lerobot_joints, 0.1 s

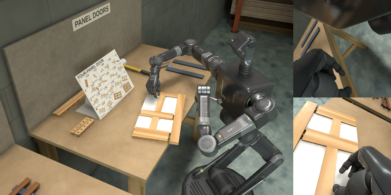R joints 71 89 -71 111 118 -59 -26, 369 -341 64, -18 19 -96, 72 70 0, 14, tips 15 26 124, 15 67 125, 6 43 75, -10 40 66, -21 39 60. L joints 62 2 -70 126 75 -82 -27, 176 -133 66, 18 -18 -97, 72 69 0, 14, tips 15 -26 124, 15 -67 125, 6 -43 74, -10 -40 66, -21 -39 60. Torso joints 270. Base. Camera 943 1084 1100, -27 -78 -57, -95 32 1
{"right_j1.pos": 70.6, "right_j2.pos": 89.2, "right_j3.pos": -70.6, "right_j4.pos": 110.7, "right_j5.pos": 118.2, "right_j6.pos": -59.1, "right_j7.pos": -26.5, "right_grip.pos": 15, "right_thumb_x.pos": 14.5, "right_thumb_y.pos": 26.1, "right_thumb_z.pos": 124.3, "right_index_x.pos": 15.2, "right_index_y.pos": 66.9, "right_index_z.pos": 125.1, "right_middle_x.pos": 6.2, "right_middle_y.pos": 43.4, "right_middle_z.pos": 74.6, "right_ring_x.pos": -9.7, "right_ring_y.pos": 40.1, "right_ring_z.pos": 66.0, "right_little_x.pos": -21.3, "right_little_y.pos": 38.9, "right_little_z.pos": 59.6, "left_j1.pos": 62.4, "left_j2.pos": 1.8, "left_j3.pos": -70.2, "left_j4.pos": 125.6, "left_j5.pos": 75.0, "left_j6.pos": -82.1, "left_j7.pos": -27.4, "left_grip.pos": 14, "left_thumb_x.pos": 15.0, "left_thumb_y.pos": -26.2, "left_thumb_z.pos": 124.3, "left_index_x.pos": 15.0, "left_index_y.pos": -66.8, "left_index_z.pos": 125.3, "left_middle_x.pos": 6.2, "left_middle_y.pos": -43.4, "left_middle_z.pos": 74.3, "left_ring_x.pos": -9.7, "left_ring_y.pos": -40.4, "left_ring_z.pos": 66.1, "left_little_x.pos": -21.3, "left_little_y.pos": -39.3, "left_little_z.pos": 59.8, "t1.pos": 270.3, "forward.pos": 0.0, "left.pos": 0.0, "turn_left.pos": 0.0}

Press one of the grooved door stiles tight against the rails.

{"right_j1.pos": 71.2, "right_j2.pos": 84.2, "right_j3.pos": -69.8, "right_j4.pos": 108.9, "right_j5.pos": 115.6, "right_j6.pos": -60.0, "right_j7.pos": -23.5, "right_grip.pos": 7, "right_thumb_x.pos": 14.5, "right_thumb_y.pos": 31.2, "right_thumb_z.pos": 124.3, "right_index_x.pos": 15.2, "right_index_y.pos": 62.9, "right_index_z.pos": 125.1, "right_middle_x.pos": 6.1, "right_middle_y.pos": 43.2, "right_middle_z.pos": 74.6, "right_ring_x.pos": -9.8, "right_ring_y.pos": 40.2, "right_ring_z.pos": 66.1, "right_little_x.pos": -21.1, "right_little_y.pos": 38.9, "right_little_z.pos": 59.7, "left_j1.pos": 62.2, "left_j2.pos": 5.8, "left_j3.pos": -68.3, "left_j4.pos": 126.4, "left_j5.pos": 76.7, "left_j6.pos": -82.1, "left_j7.pos": -29.2, "left_grip.pos": 7, "left_thumb_x.pos": 15.0, "left_thumb_y.pos": -31.2, "left_thumb_z.pos": 124.3, "left_index_x.pos": 15.0, "left_index_y.pos": -61.9, "left_index_z.pos": 125.3, "left_middle_x.pos": 6.1, "left_middle_y.pos": -43.3, "left_middle_z.pos": 74.2, "left_ring_x.pos": -9.8, "left_ring_y.pos": -40.9, "left_ring_z.pos": 65.4, "left_little_x.pos": -21.2, "left_little_y.pos": -39.4, "left_little_z.pos": 59.9, "t1.pos": 270.3, "forward.pos": 0.0, "left.pos": 0.0, "turn_left.pos": 0.0}
